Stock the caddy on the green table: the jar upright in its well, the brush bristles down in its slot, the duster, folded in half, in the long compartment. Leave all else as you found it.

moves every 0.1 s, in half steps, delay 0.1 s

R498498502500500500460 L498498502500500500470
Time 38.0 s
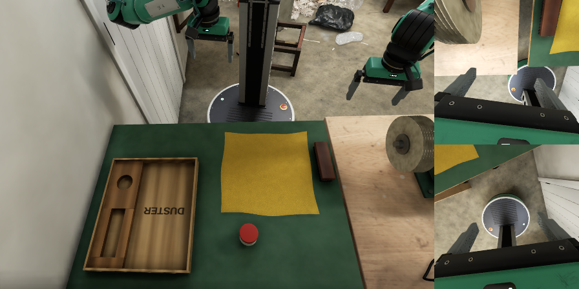C559 R487637411500600500403500523110e415618457 L600647368500600500403500523110e664598436

R507504505498496500460e497494494 L496494503
R519514507496490499463e490484487 L493490505
R540528513490482499500e489474475 L485484506
R561544518486474500500e493466463 L477478509
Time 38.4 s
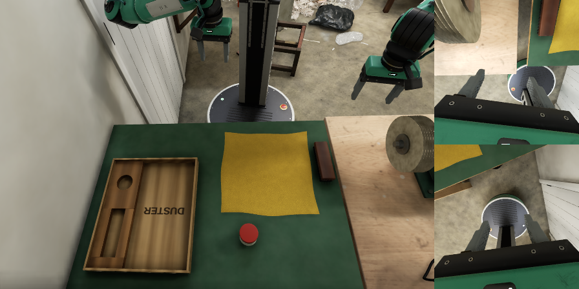C559 R491639412501600498402501518065e414616456 L600646369500600500403500523080e664598435

R576558522482466500500e511480464 L473472510
R584564523482462498500e531506478 L471468510
R588562524482460498500e545522486 L469468510
R584558525482462498500 L471470510e487500478
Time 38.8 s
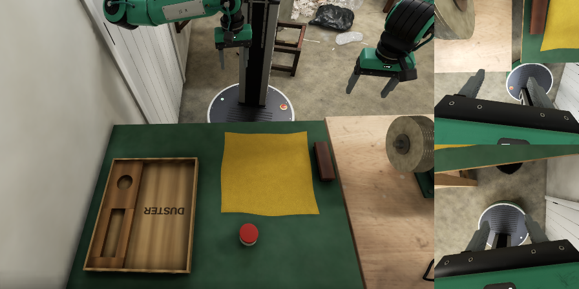C559 R507652417502599486400501492065e416613450 L594640370500600500403500523080e662599433

R567548521486470498500 L477476509e495490478
R544532514490480499500 L485482506e498486482
R523516509494488499500 L488488504e498490488
R509506505
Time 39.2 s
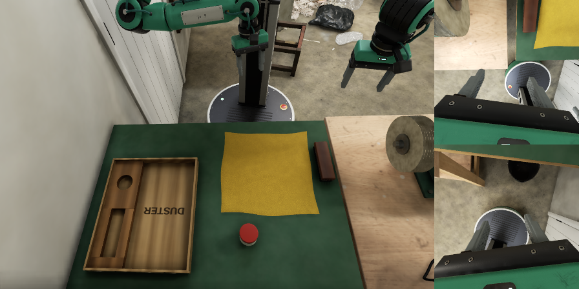C559 R520661420506597477404500473065e425618448 L590636371500600500403500523080e660598429

hold
L499498504
hold
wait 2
R497496505 L499496504
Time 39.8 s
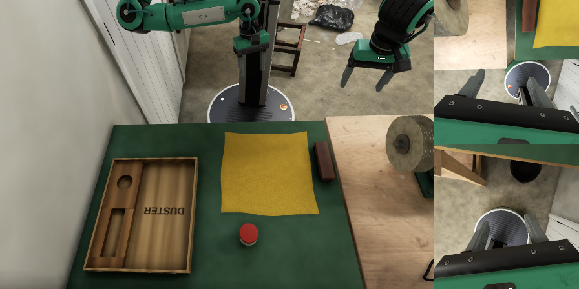C559 R521662420507597477404500472065e426618448 L589636371500600500403500523080e660597428

hold
R499498504
hold
hold
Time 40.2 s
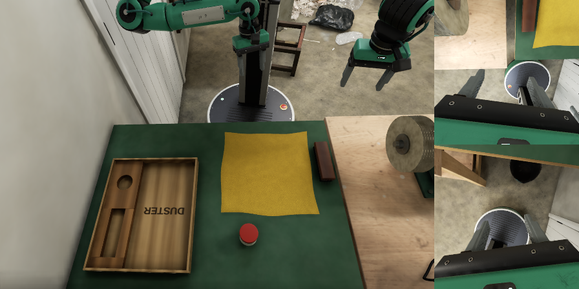C559 R521661421507597477404500472065e425618448 L589635372500600500403500523080e661597428

B501500499
B504503492
L496498503 B510508481
B516513468
B523517455
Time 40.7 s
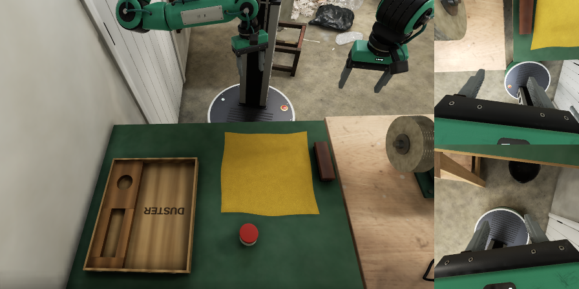C559 R519661419507597476403500474065e425618449 L586635369500600499403500526080e659597423

B529521445
B533524437
B536525430
B539526426
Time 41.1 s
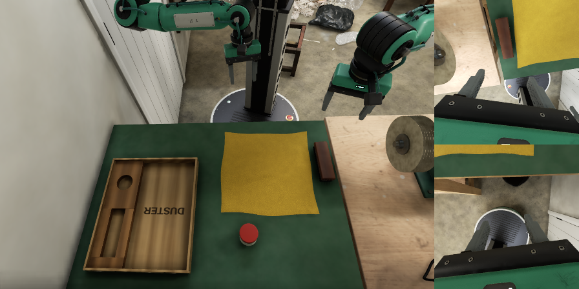C559 R511661408503597476400500490065e422618453 L569635347500600500409500541080e649597389

B540528424
B540528424
B538526428
B534524435
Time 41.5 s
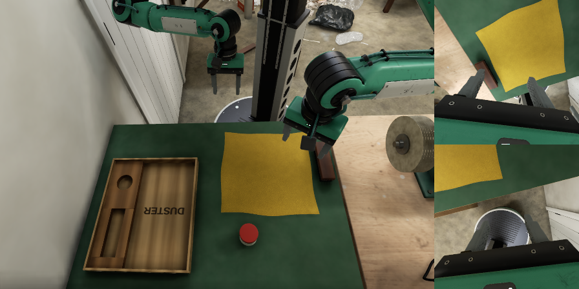C559 R496661395497597476401500513065e419618459 L538635323500600500420500560080e626597346

B530521442
B525518451
B519514463
B513510475
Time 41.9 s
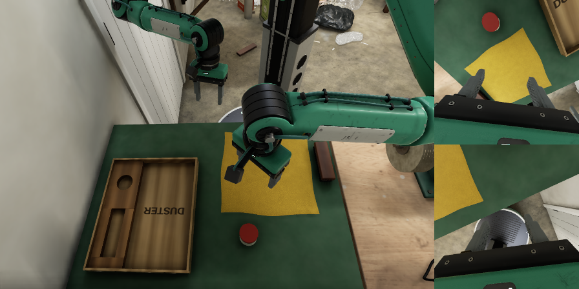C559 R482661388493597477405500530065e418618465 L511635309500600500432500573080e602597317

B506505488
hold
hold
hold
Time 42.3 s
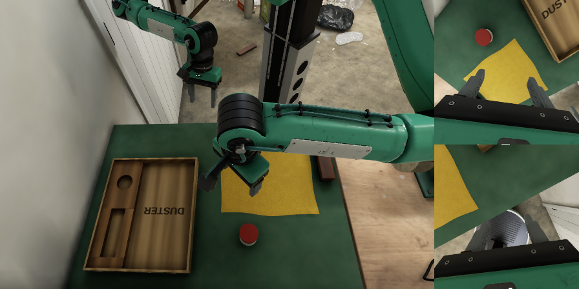C559 R478661387492597477406500535065e418618466 L504635307500600500436500577080e595597309

hold
hold
hold
hold
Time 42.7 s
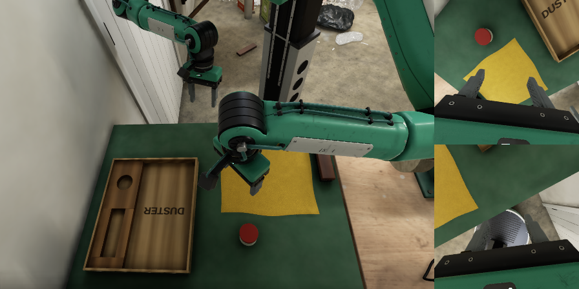C559 R478661387492597477406500535065e418618466 L504635307500600500436500576080e595597310

hold
L500500502500498500500
L498512486500490500500e499494496
L499534460502472500500e502480488
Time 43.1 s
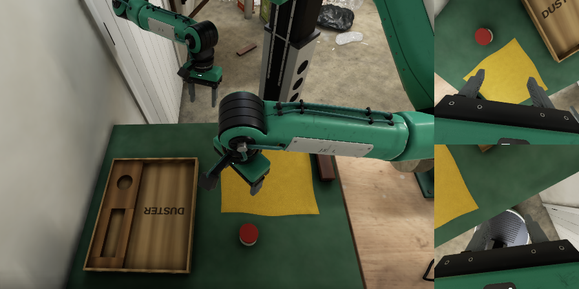C559 R478661387492597477406500535065e418618466 L504635307500600500435500576080e595597310

L505554431502454500500e508466483
L516564411500446500500e510460483
L524558412498448500500e512462484
L523540434496460501500e509472489
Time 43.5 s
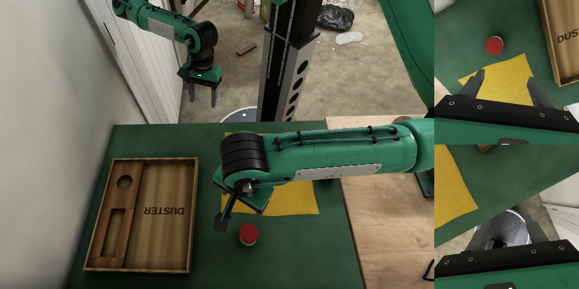C559 R478661387492597477406500535065e418618466 L505646293500600501416500554080e596591307

L514516468498480500500e503486494
hold
hold
L501498504498500500500
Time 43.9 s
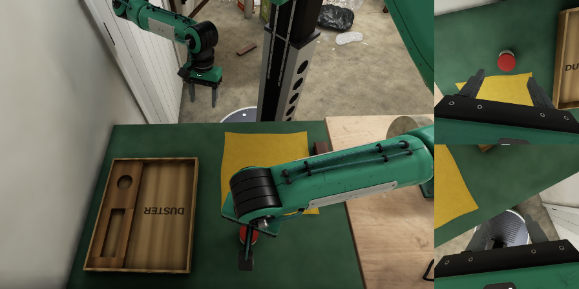C559 R478661387492597477406500535065e418618466 L508652284500600500407500538080e598587305

hold
L502512502
L500530502
L500552502498500500500
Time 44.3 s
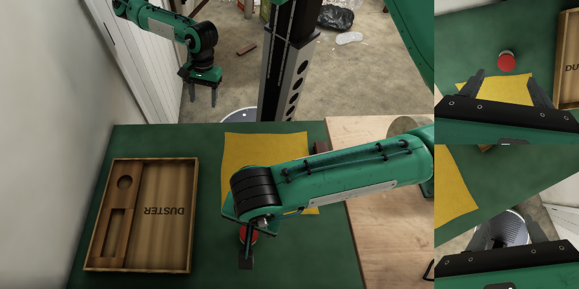C559 R478661387492597477406500535065e418618466 L508653283500600500407500538080e598587305

L500572500
L498576502
L500570502
L500552502498500502500
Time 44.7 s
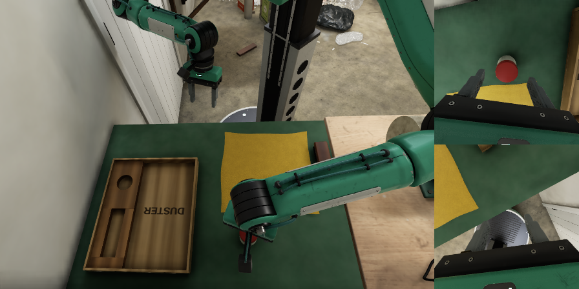C559 R478661387492597477406500535065e418618466 L508668283500600499407500538080e596593307

L500532502
L500514502
hold
hold
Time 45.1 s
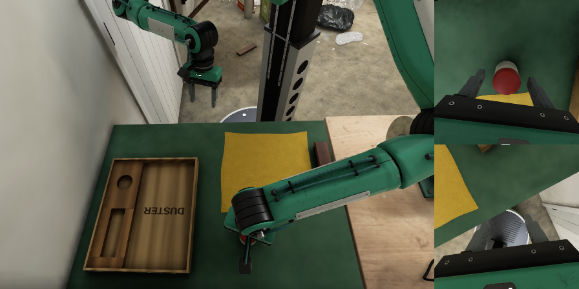C559 R478661387492597477406500535065e418618466 L508676283499600499407500538080e595597309

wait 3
L500496502
hold
hold
L500496502500500500460
L500496502500500500460
L500498502500500500460
hold
hold
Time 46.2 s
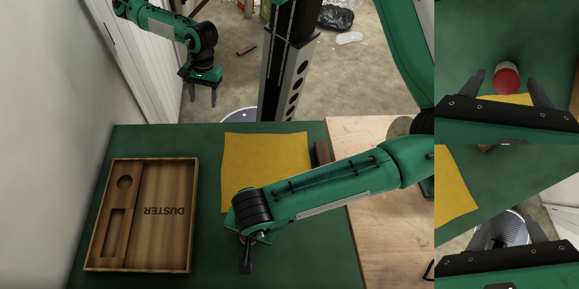C559 R478661387492597477406500535065e418618466 L508676283499600499407500538080e594597309

hold
L501498504498500500460
L501498504498500500490
L501496504500500500490
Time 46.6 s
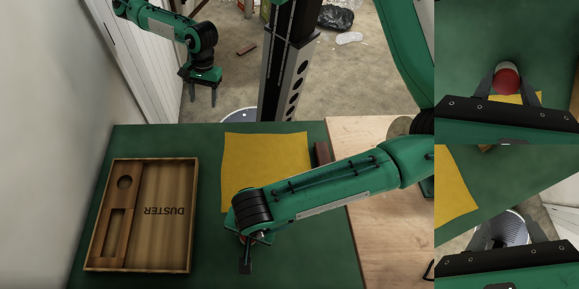C559 R478661387492597477406500535065e418618466 L508676283499600498407500538048e595597309

L500488502500500500490
L498476502
L491458507
L478442513
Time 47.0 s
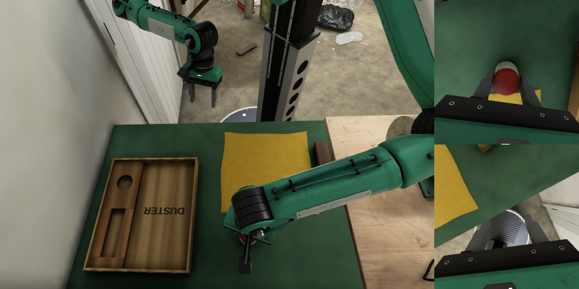C559 R478661387492597477406500535065e418618466 L508674283499600498407500538048e595596309

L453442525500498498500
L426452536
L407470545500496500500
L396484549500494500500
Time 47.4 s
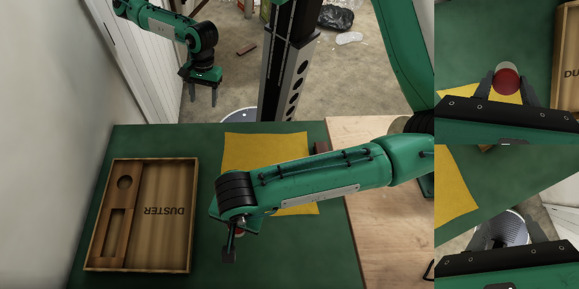C559 R478661387492597477406500535065e418618466 L498663287500600498407500537048e588597307

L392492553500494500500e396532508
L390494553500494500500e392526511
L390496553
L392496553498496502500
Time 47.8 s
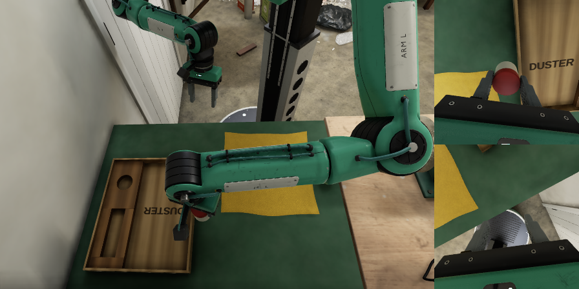C559 R478661387492597477406500535065e418618466 L475661298500600499405500532048e567604309

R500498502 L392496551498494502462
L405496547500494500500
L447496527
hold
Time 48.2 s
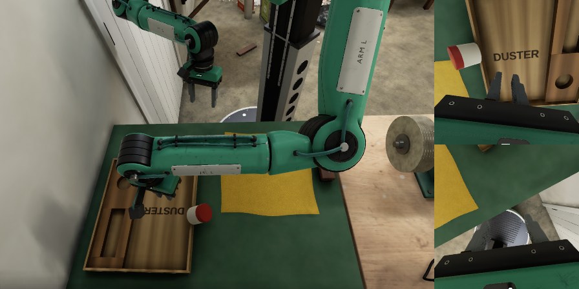C559 R478661387492597477406500535065e418618466 L452661308500600499404500529008e544608314

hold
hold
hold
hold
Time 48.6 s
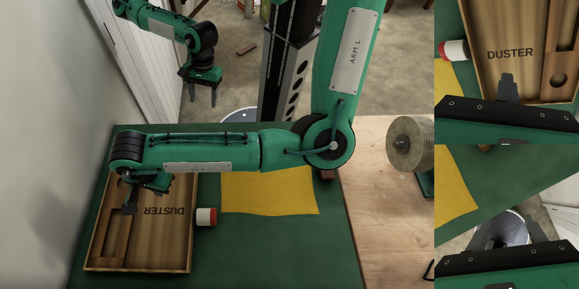C559 R478661387492597477406500535065e418618466 L450661309500600498404500528000e543608315

hold
L504500501500498502500
L510504499503492504500
L518512496505484507500e527500492
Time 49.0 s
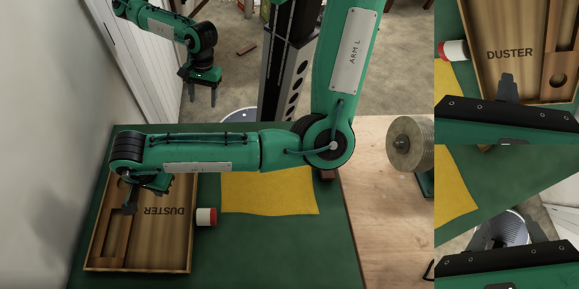C559 R478661387492597477406500535065e418618466 L450661309499600499404500528000e543608315

L527520492508476513500e547498488
L537524489510468517500e565498485
L545524488515460520500e579496485
L553520487519454524500e591490486
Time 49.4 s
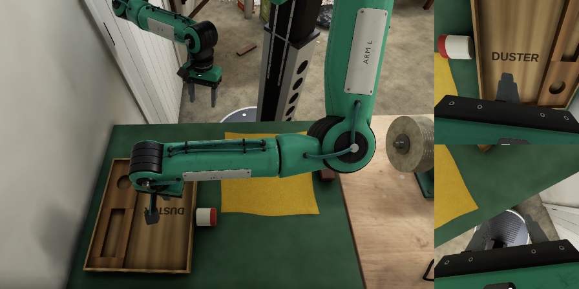C559 R478661387492597477406500535065e418618466 L455665306490599503401490510000e553608312

L559514486522446525500e601482486
L565508487524442525500e607474487
L567500487528438525500e610466491
L569488487532436524500e608456493
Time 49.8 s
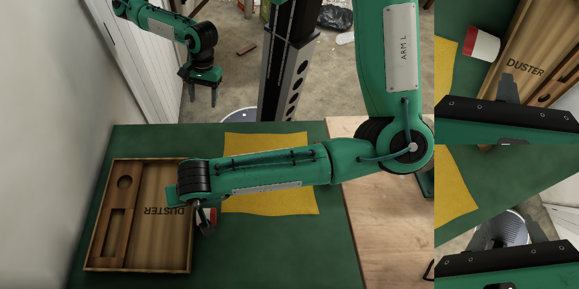C559 R478661387492597477406500535065e418618466 L468669303470595510408474469000e576604309

L571478486533436524500e606446496
L569468487533438522500e600438496
L563460489533440522500e589434500
L559456490533444520500e579430501
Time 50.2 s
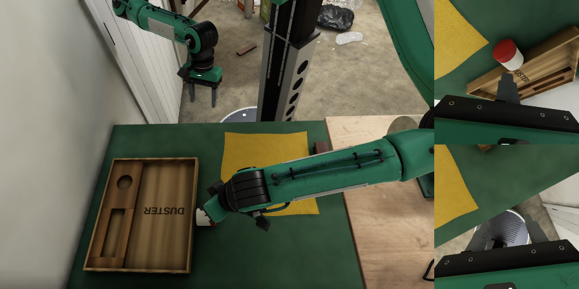C559 R478661387492597477406500535065e418618466 L483665300448585512439473425000e599592308

L553456491533448518500e567430503
L545458492528454514500e553436503
L539458493524462513500e541440503
L531464494522468511500
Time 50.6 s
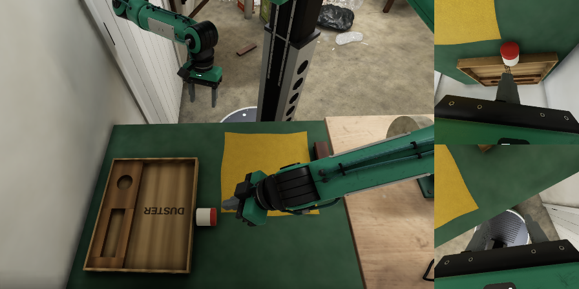C559 R478661387492597477406500535065e418618466 L495656297433574507477488403000e615577309

L522472497515476510500
L514480500511484507500
L508488501
hold
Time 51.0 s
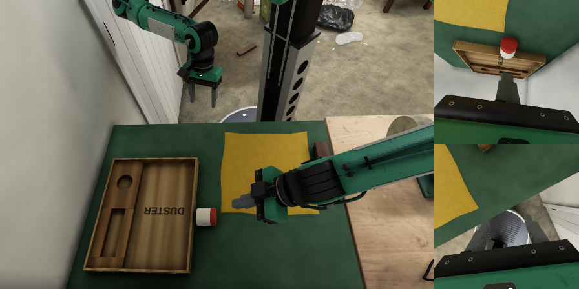C559 R478661387492597477406500535065e418618466 L500650296427568503496500400000e620568310

L501498504500500500500
hold
hold
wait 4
L493508505500500500540
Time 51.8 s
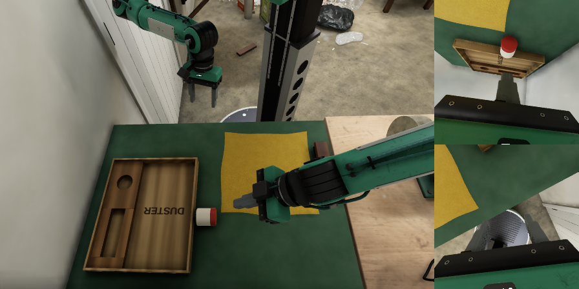C559 R478661387492597477406500535065e418618466 L501649296427568503497500400000e621567310

L486520504500500500540
L478534505498500500540
L472542504498500500540
L468546504500500500532
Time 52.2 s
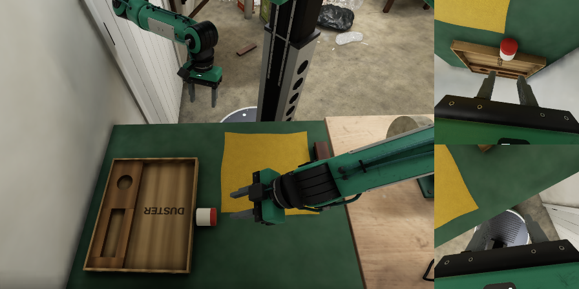C559 R478661387492597477406500535065e418618466 L498654296427568502497500400048e618573310

L470548502
L470548504
L470548504
L470544504
